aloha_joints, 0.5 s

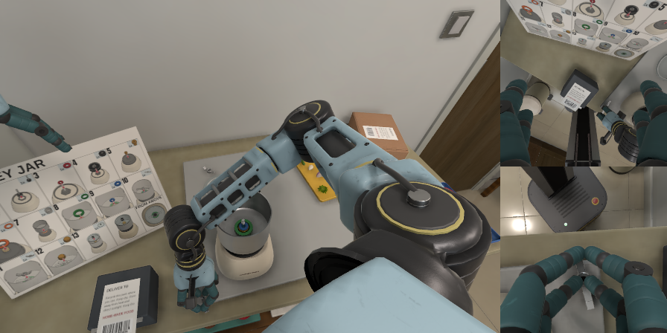R joints 72 44 -108 115 -99 63 -162, 305 -101 39, -23 18 -96, 60 80 0, 0, tips 19 -6 131, 19 8 131, -19 8 132, -19 -9 132. L joints 110 -13 -104 22 -66 102 -55, 577 1 381, 0 0 -100, 0 -100 0, 112, tips 19 66 131, 19 -66 131, -19 -66 131, -19 66 131. Torso joints 818. Base. Head -46 46. Camera 109 -60 658, 47 -50 -72, -72 -69 0
[1.924, -0.221, -1.807, 0.387, -1.153, 1.774, -0.961, 1.00, 0.019, 0.066, 0.131, 0.019, -0.066, 0.131, -0.019, -0.066, 0.131, -0.019, 0.066, 0.131, 1.255, 0.774, -1.883, 2.015, -1.730, 1.095, -2.830, 0.00, 0.019, -0.006, 0.131, 0.019, 0.008, 0.131, -0.019, 0.008, 0.132, -0.019, -0.009, 0.132, 0.818, 0.000, 0.000, 0.000, -0.810, 0.807]

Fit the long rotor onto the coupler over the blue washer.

[1.925, -0.219, -1.806, 0.391, -1.153, 1.774, -0.959, 1.00, 0.019, 0.066, 0.131, 0.019, -0.066, 0.131, -0.019, -0.066, 0.131, -0.019, 0.066, 0.131, 1.277, 0.789, -1.869, 2.045, -1.709, 1.118, -2.823, 0.00, 0.019, -0.003, 0.129, 0.019, 0.004, 0.129, -0.019, 0.002, 0.129, -0.019, -0.003, 0.129, 0.817, 0.000, 0.000, 0.000, -0.810, 0.807]
